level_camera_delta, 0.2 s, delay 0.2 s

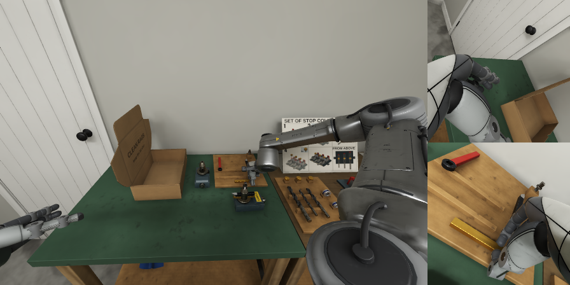R 185 555 602, 0 100 0, -3 0 100, 0, tips 18 42 122, 19 64 123, 7 47 75, -11 43 66. L -341 315 238, 46 29 84, 86 -37 -34, 104, tips 9 10 133, 25 -112 135, 6 -113 135, -11 -113 131. Base. Camera 572, 0 48 87, 100 0 0

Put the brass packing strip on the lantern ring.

R494453499504514501500t503523489i505478488m500500495r500502495 L500500500 B500500500
